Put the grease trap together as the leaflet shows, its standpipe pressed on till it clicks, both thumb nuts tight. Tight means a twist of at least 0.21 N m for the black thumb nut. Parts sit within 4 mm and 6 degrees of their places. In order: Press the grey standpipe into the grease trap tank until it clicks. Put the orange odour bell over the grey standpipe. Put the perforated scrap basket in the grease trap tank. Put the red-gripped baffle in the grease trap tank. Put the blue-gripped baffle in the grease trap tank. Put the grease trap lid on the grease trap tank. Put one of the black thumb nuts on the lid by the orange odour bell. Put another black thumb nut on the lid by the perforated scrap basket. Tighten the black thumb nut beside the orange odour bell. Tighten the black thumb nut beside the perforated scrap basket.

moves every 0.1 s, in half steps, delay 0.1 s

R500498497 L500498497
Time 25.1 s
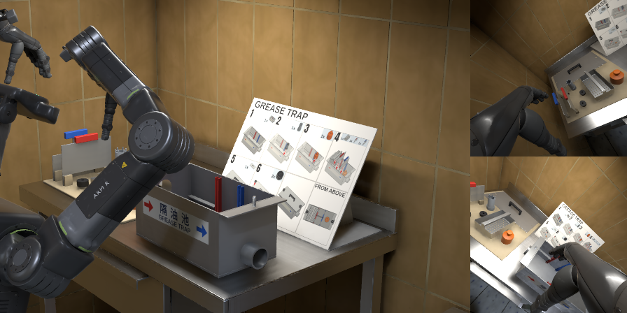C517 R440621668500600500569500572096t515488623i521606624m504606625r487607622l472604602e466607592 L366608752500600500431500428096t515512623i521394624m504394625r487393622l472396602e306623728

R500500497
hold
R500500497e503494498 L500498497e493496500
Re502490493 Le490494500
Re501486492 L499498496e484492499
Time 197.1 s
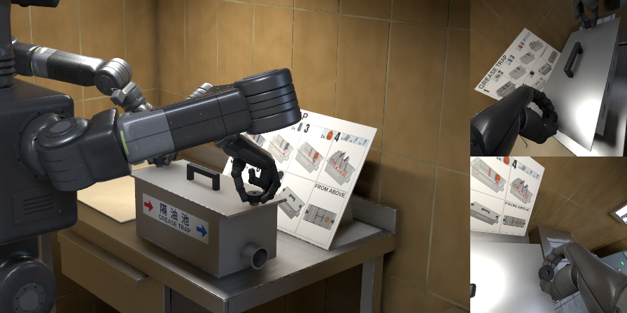C517 R510646631500600500599500489023t515528624i525566625m506565625r491541559l479540553e512579561 L456646695499600500401499510023t516472624i524434625m505433625r490460558l479460552e357590719

R501498497498580501500t503523492i498487496m499490496r499501498e485482570 L502496499501580497500r500499499l500499499e515544502
R501498497498584501500t503522493i498488497m500491497l500501499e475462570 L502496499500584500500e530564503
R501498497498594501500r499501499l500501499e468456571 L501498497500596500500
R502498496500596500500t503521494m500492497e469464564 L501498497500598500500r500499499l500499499
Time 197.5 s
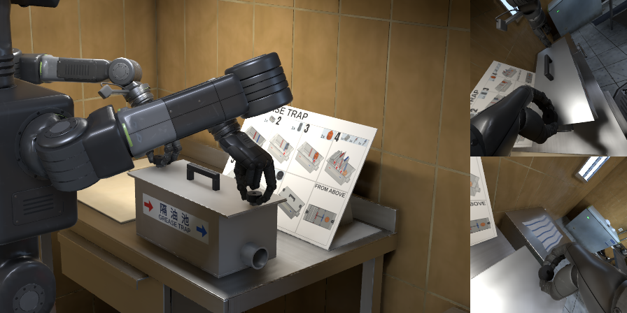C517 R510646631499600500576500435024t515528624i524567626m507565625r490542557l478541551e508573575 L455646695500600500423500564023t517472624i524434625m505433625r490459557l478459551e362599720

R502498496500564500500t503520494r500501499 L502496496500566500500
Ri498489497r500501499 L501496494500528500500t499476492r500498499
R501498494500504500500t503519494i498490497m500492497 L501496494
Rt504519495m500493497
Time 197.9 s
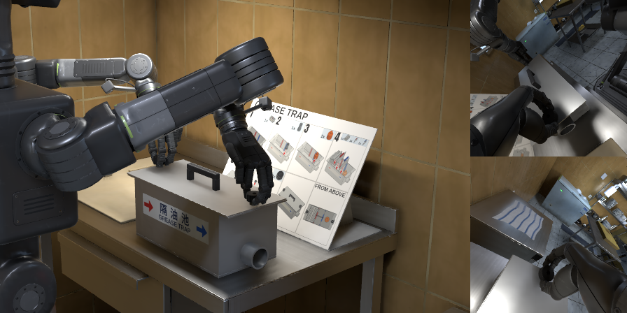C517 R510646631499600500554500416024t514527624i524566626m506565625r490543556l478542551e505571580 L455646695501600499445501583023t517472624i524434625m505434625r490457556l478458551e368601720

Rt503518495i499491497 Lt498477492m500510496
R500498496500498500500t502509498i499496499m500497499 Lt499489497i499505499m500505499
R501498497500496500500t500501500i500501500m499500500 L501496494501498502500t501500500i500499500m500500501
Rt500499500m500501500 Lt500501500m500499500
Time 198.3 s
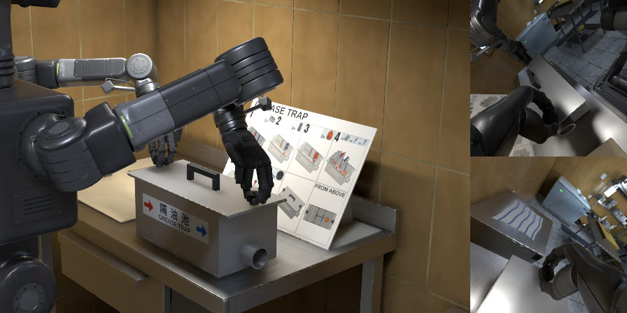C517 R510646631499600499555500417025t514526624i524567626m506566625r490543556l478542551e505571580 L456646695501600499445501583025t517473624i524434625m505433626r490457556l478458551e368601720

R501498497500496500500t500499500i500502500m500502500 L500498496501496502500t500501500i500498500m500498500
R500498496502470499500t500499500i500502500m500503500e500490488 L499498498501470502500t500501499i500498500m500497499
R500498496502430499500t500498500i500503500m500504500 L499498498501430502500t500502500i500496500m500496500
R498498497500406500500t501496500i500504500m500505500r500499502l500499501e506480449 L498498497500406500500t499504500i500496500r500501502l500501501
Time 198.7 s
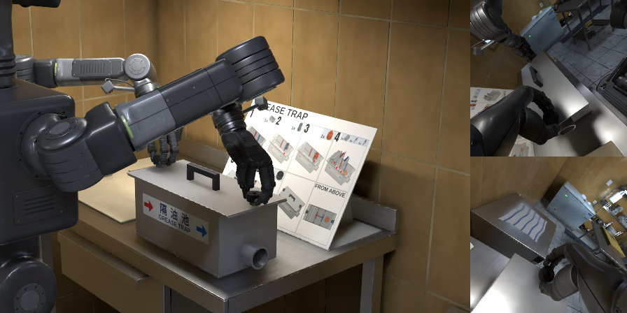C517 R511646631500600500566500425030t514524625i524569626m506568625r490543556l478542551e505570579 L456646695500600500433500574030t517476624i524432625m505431625r490457556l478458551e367601720

R497498495500406500500r500498506l501498505 L496498493501406497500t498503500r500502506l501502505
R498498497500412500500m500502500r500499505l500499504 L499496494502412499500m501499500r500502504l500502504e467470499
R501498497500416500500t501500500r500499503l500499503 L501496497500416500500r500503504l501501506
R502500499501416502500t500501500r500500502l500500502e507500428 L503498498498416501500r500501505l500501504e503468498
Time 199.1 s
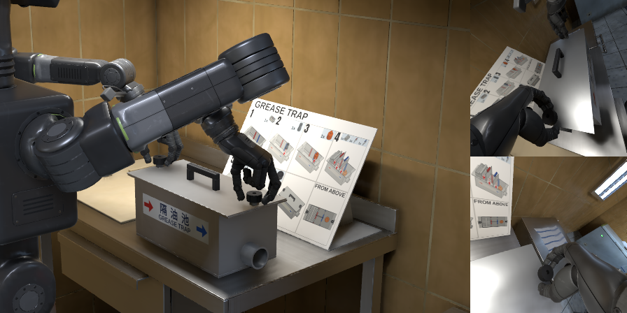C517 R510646631500600499598500480037t515520625i524573626m506572625r490541561l478540555e507568568 L455646695500600500402500520036t516479624i524428625m506428625r490459560l478460555e357596720

R502500499501416502500r500500502 L502498499500416500500l501501504
R499496498503412501500r500500502 L501498497500410500500l500500502
R498498497502404499500r500500502l500500502e511544395 L499498498502402499500r500500502e558482495
R498498497502400499500r500500502 L501496497502398499500
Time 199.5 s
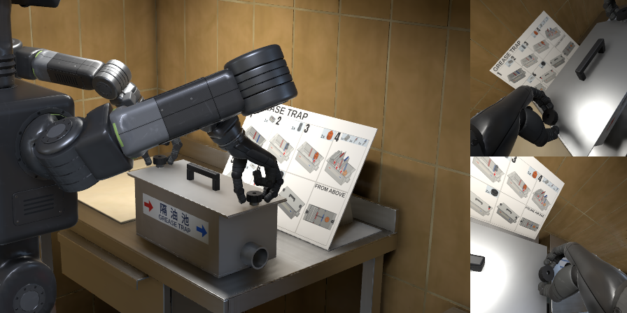C517 R510646631500600499592501540036t515521625i524573626m506572625r490541563l478540557e509569552 L456646695500600499408499461036t515479624i524428625m506428625r490460565l479461559e360591719

R500498496500400500500r500500502 L501496497502398499500
R501498497501404502500r500500502l501500501 L499498498500402500500e592484481
R500498500501414502500 L497500499501412502500
R500498500501422502500r500499501 L497498499499420503500
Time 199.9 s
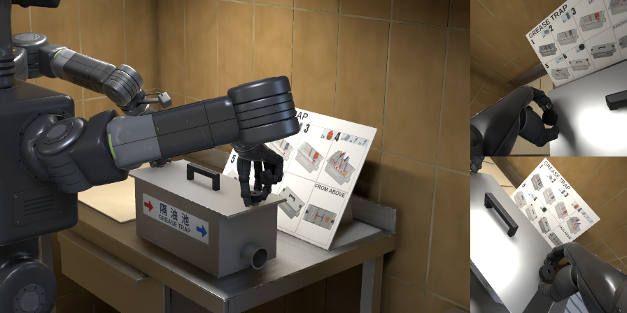C517 R510646630500600499540501592036t515521625i524573626m506572625r490541566l479540559e509578533 L456646695501600500460501408036t515479624i524428625m506428625r490460566l479461559e380587716

R498498501503432501500t500504500i500496500m500497500l500499501 L497500499499430503500t500498500i500503500m500503500e569490474
R498496501503458501500t500506500i500494500m500495500 L497500499499456503500t500496500i500504500m500505500
Ri500494500m500495500 L497498499501484502500i500504500m500505500
Rt500505500m500495500 L496496500500500500500t500496500i500504500m500501500
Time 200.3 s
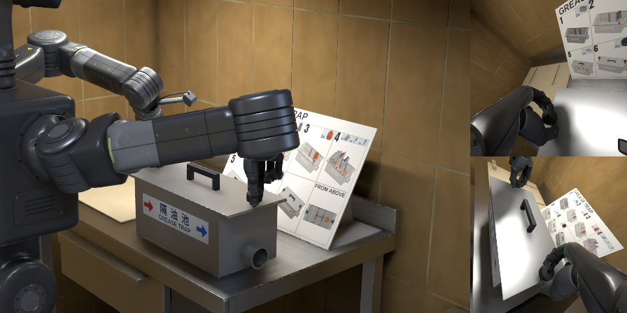C517 R511646631500600500509500600028t515526625i524569626m506569625r490540566l478539560e509581530 L456646695500600500492500400030t515476624i524431625m506431626r490460566l479461559e389586713

R494498499500510500500t500501500m500499500e502508499 L494498499500510500500i500504500m500500499
R494498499500534500500t501511497i499493498m500495498r500501498l501501499e503514498 L494498499500534500500t499497500i500499500
R496500498499560498500t503521493i498488497m500491496r500500497l501500497e508524505 L496498498500560500500t500496499i499503499m500504499
R497498499499574498500t504526491i498486496m500487495 L497498499500574500500t501486497i499509498m500509498r500500498l500500498
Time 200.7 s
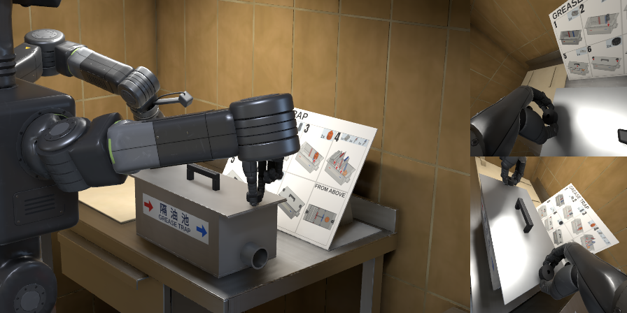C517 R511646631500600499529501596025t514528624i524568626m506568625r490540565l479539558e510584530 L456646695500600500470500404027t516474624i524431625m506431625r490460566l479461559e384586715

R497498499500586500500i498485495r500500497l501500497 L496498500500584500500t501478493i498514496m499513496r500500497
R497498502500594500500t504525491i497484495m499486495r500500497l501501497 L497498499500594500500l501500497e408508521
R498496501500600500500r500500497 L497498499499598498500t501482494i499510497m500510496r500500497
R498496501499602498500m499487495r500500497l500500498 L497498499499600498500t501480493i499511497m500511496r500500497l501499498e415510510
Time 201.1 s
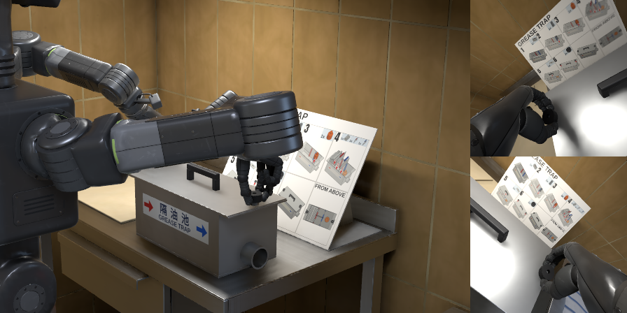C517 R510646631499600500580501560023t514529624i524567625m506566625r490540561l479540555e512582540 L456646695499600500420500440024t516472624i523434625m506433625r491460563l479461556e367587719

R500498500499600498500t505525492i498485496m500489496r500500497l500500498 L497498499499598498500t501477492i499513496m500512496l501499498
R500496500499594498500t504524492i498486496l500500498 L499498498499592498500r500500497l500500498e452502502
R500496500499586498500t504523492m500490496r500501498l500501498 L499498498499586498500l500500498
R502498499499584498500t504522493i498488497m500491497 L499498498500582500500r500500497l500500498
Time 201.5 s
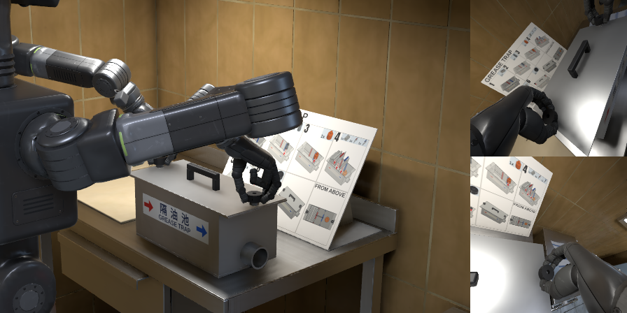C517 R510646631499600500600501500023t514528624i524567625m506566625r490540558l479540552e512579558 L455646695500600500400500500023t516472624i524434625m506433625r491460560l479460554e357589719

R501498497499582498500t504520494m500492497r500501499e488486576 L501498497500582500500e506532506
R501498497499582498500i499489497r500501499l500501499e480472571 L501498497500582500500r499499498l500499498e520554502
R501498497497588499500t504519494m500493497e473458571 L501498497500588500500e535568504
R501498497498600501500i498490497r499501499l500501499e466456575 L499498498500600500500
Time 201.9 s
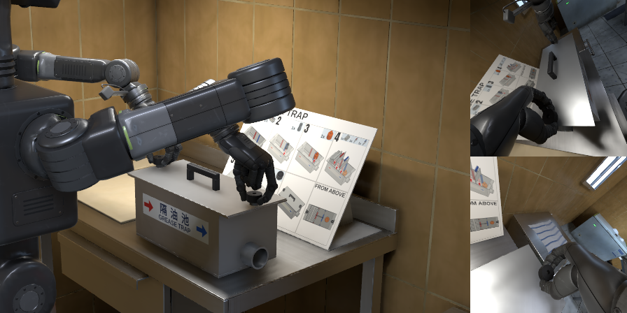C517 R510646631499600500584500446024t515528624i525567626m506566625r490541557l478541551e509575573 L455646695500600500416500554023t516472624i524435625m506434625r490460557l479459552e361598720

R503498498500590500500t502510498i499494499m500496499e472468557 L501498497499590498500t500487496i499506498m500506497
R502496496500552500500t500501500i499500500m500499500r500500501l500499500 L500498496499552498500t500499500i500501500m500501500l500501501
Rt500499500i500501500m500501500r501499501l500499501 L500498496500514500500t500501500i500499500m500499500r501500501
R500498496500500500500t501499500i500502500m500502500 Lt499501500i500498500m500498500
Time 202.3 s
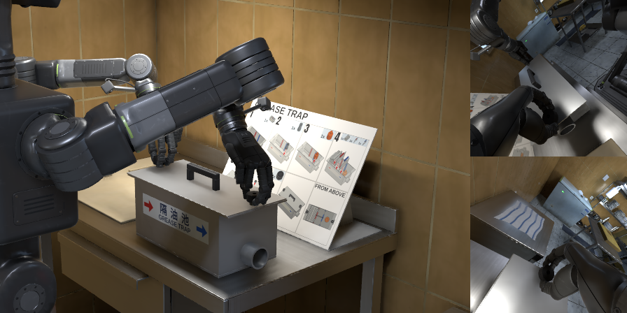C517 R510646631499600500556501417027t513525625i524567626m506566625r490541557l478541551e505571580 L456646695500600499444501583026t517474624i525434625m506433625r490460557l478460552e368602720

R501498497499478498500t501499500i500503500m500503500 L500498496501478502500t499501500i500498500m500498500
R501498497502438499500t501499500i500503500m500503500 L499498498501438502500t500502500i500497500m500497500
R501498497502410499500t501496500i500504500m500504500r500499502l501500502e506482452 L499498498500408500500t500503500i500497500m500497500e442472501
R498498497500406500500r499499504l500500502 L498496497502406499500m500497500
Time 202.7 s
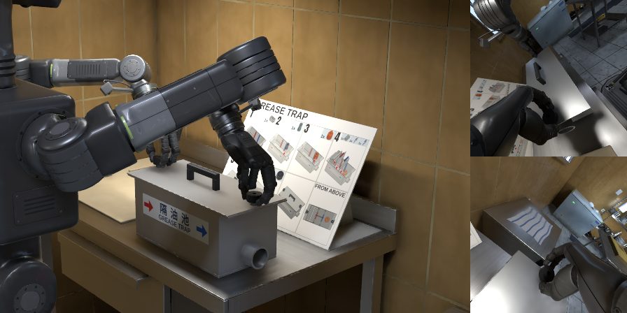C517 R510646631499600500581500442032t514523625i524571626m506570625r491540558l478541552e506569575 L456646695499600500419499558032t516477624i525431625m506430625r491460558l478460552e361599720

R498498497500410500500l501499505 L499496494501412497500i500498500r499501502l501500502
R499498498500416500500t501500500r499501505l500499503 L500498496499414498500t499501500i499498500r499502503l501502503
R501498497502418499500m501501500r500501504e509500427 L501498497500416500500r499500505l500501505e499468498
R499498498500416500500t500501500r500501503l500500502 L502498499500414500500m501500500r500499504
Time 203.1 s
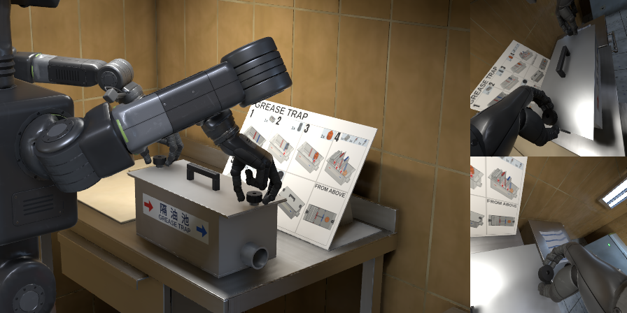C517 R510646631500600499600500499036t515521625i524573626m506572625r490540564l478540556e508569562 L455646695500600500400500502035t515479624i524428625m506428625r490461561l479461555e357593720

R498498497501412502500r500500502 L501496497500410500500r500500503
R501498497501406502500e503522402 L501498497500404500500r500500502l501500502e556484499
R501498497502402499500l500500502 L501496497502400499500r500500502
R500498496502402499500r500500501 L501496497502402499500
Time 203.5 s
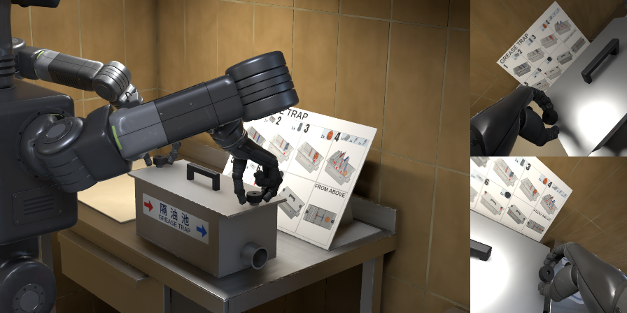C517 R510646631500600499580501560036t515521625i524573626m507573625r490540566l478540558e509572543 L456646695500600499420500441036t515479624i524428625m507428625r490461565l479461559e366590719

R498498497501406502500e493524427 L499498498501406502500r500499501l500500501e590484482
R499498498501414502500 L500498500501412502500
R500498500501422502500 L498498501501418502500
R500498500503428501500t500502500i499497500m500499500e503530477 L497500499499426503500t500499500m500501500e571492475
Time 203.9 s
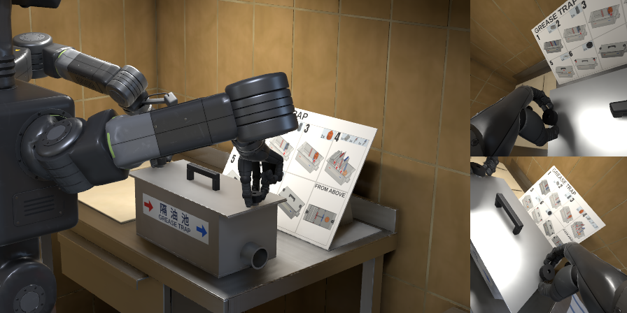C517 R510646630500600499531501595036t515521625i524573626m507573625r490540566l478540559e509577532 L456646695501600500468501405036t515479624i524428625m507428625r490460566l479461560e383588716

R499496503503448501500t500506500i499493500m500495500l501499500 L497500499499448503500t500495500i500504500m500505500
L497498499501476502500
R497496499t500506500i500494500m500495500 Li500504500m500505500
R496496498500502500500t500501500i500499499m500495500 L494498499500502500500t500497500i500504500m500499500
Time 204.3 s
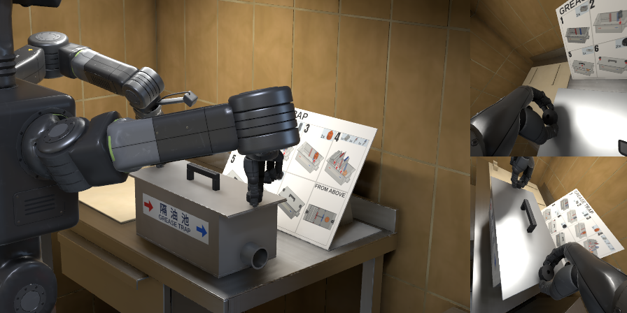C517 R511646631500600500509500600027t515526625i524568626m507568625r490540566l479539559e509580531 L456646695500600500491500400028t515474624i524432625m507431626r490460566l479461560e389587713

R496498498500522500500t501508498i500494498m500497499r500500499e502512496 L494498499500524500500t500499500i500504500e479492504
R496500498498550501500t502517495i499489497m499493497r500500497l500501498e506520501 L497498499500550500500i500499500m500502499
R496498498499568498500t503526491i498484496m499489495l501500497e510528508 L497498499500566500500t500489498i499504499m499508498r500500499l500500499
R497498499499580498500m499488495r500500497e516536526 L497498499499578498500t501482495i499508498m499511497r500500497l501500497
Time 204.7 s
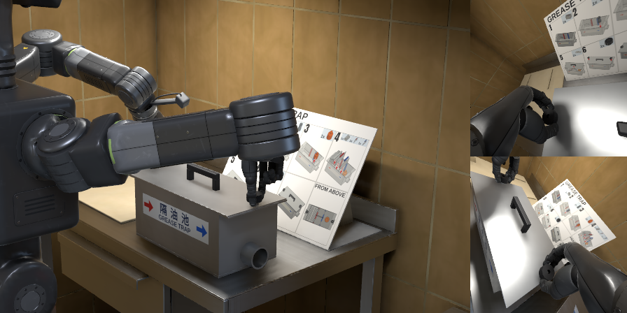C517 R510646631500600499530501595024t514529624i525568626m506568625r490540565l479539558e509582530 L456646695500600500470500405028t516474624i524432625m507431625r490460566l479461560e385586715

R498498501499594498500i497484495m500488495r500500497l501500497 L497498499499594498500t501478493i499511497m499511496
R498498501500604500500r500500497 L496498500500604500500t501475491i499513496m500513495r500500497
R500496500500604500500t503522492r500500497l500500498 L496498500500604500500r500500497l501500497e411518512
R500496500500602500500i498486496m499490496r500500497l500500498 L498498501499602498500t500475491i498513496m500514495e428504504
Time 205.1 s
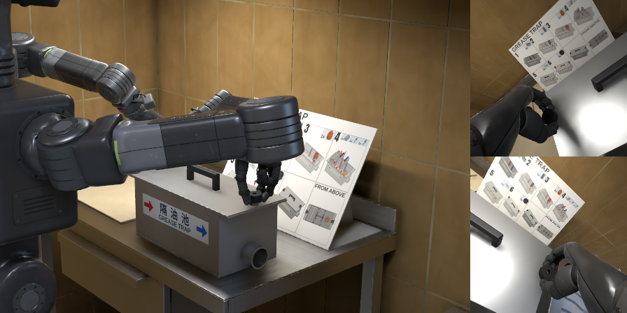C517 R510646631499600500587501550023t514528624i524567626m507567625r490540561l479539555e513585543 L456646695499600500413499450023t517471624i524434625m506433625r490460562l479461556e365589719

R499498498499594498500e501476598 L498498501499594498500r500500497
R499496498499588498500t504520494i498488497m499492498r500501497l500501498 L500498500499586498500r500500497l500500498
R501496497499582498500t504522493i497487496m500491497e494488581 L500498500499582498500
R501498497498582501500e488478576 L500496500499582498500
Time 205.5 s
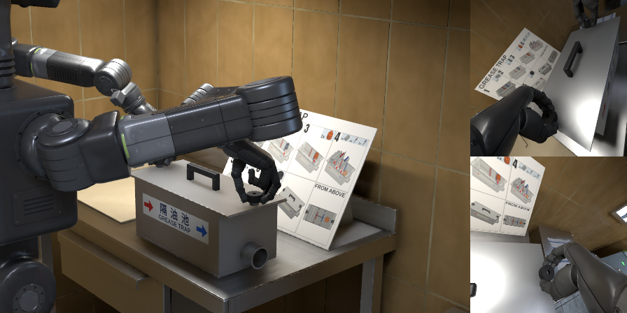C517 R510646631500600500599500490023t515528624i524567626m506566625r490541558l479540552e513582561 L455646695499600501401499510023t517472624i524434625m506433625r491460559l479461553e357590719

R501498497498582501500t503515496i498490498m500495498r500501499l500501499e478456575 L502496499499582498500r500499498l500499499e513542506
R501498497498584501500t503517495i499490497m500494498e473454571 L502498499499584498500e531566504
R501498497499594498500t502514496i499491498m500496498r499501499l500501499e470460570 L502498499498594501500t499475491i498511497l500499499
R501498497499596498500r499501499l500501499e472470562 L501498497498596501500t499476491m500513495r499499499l500499499
